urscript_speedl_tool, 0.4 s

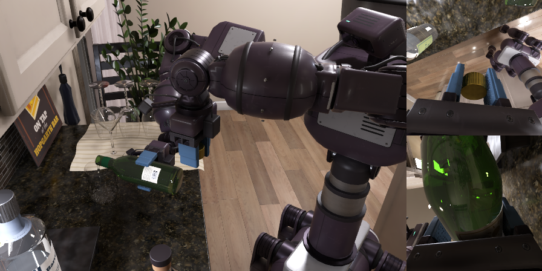R -156 564 720, -34 -1 -94, -3 100 0, 73. L -15 386 560, 1 100 -1, 47 0 88, 33. Camera 710, 0 52 85, 100 0 0

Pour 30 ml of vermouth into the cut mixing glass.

speedl(in_tool([0.000, 0.000, 0.000, 0.00, 0.00, 0.00]), a=5) # right
rq_move(84) # right
speedl(in_tool([0.000, 0.000, 0.000, 0.00, 0.00, 0.00]), a=5) # left
rq_move(255) # left
